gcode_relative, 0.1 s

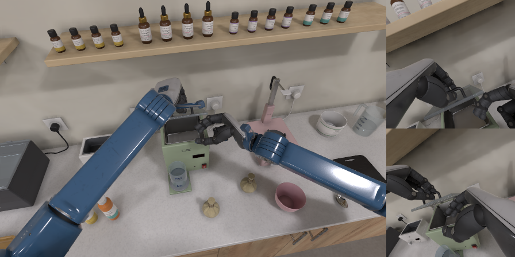R 809 110 275, 23 86 -46, 97 -26 0, 40, tips 21 36 177, 34 97 178, 9 97 178, -14 57 94, -30 55 85. L 891 164 355, 34 -26 -90, -94 0 -35, 2, tips 22 -54 176, 30 -78 179, 6 -76 178, -18 -74 173, -39 -74 155. Camera 286 204 887, 67 -8 -74, -16 -99 -3

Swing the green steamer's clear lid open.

T1 G91 G1 X0.0 Y-0.1 Z0.0 A0.0 B0.0 C0.0 S40.1
T2 G91 G1 X0.7 Y-0.8 Z-1.0 A0.0 B0.0 C0.0 S0.0
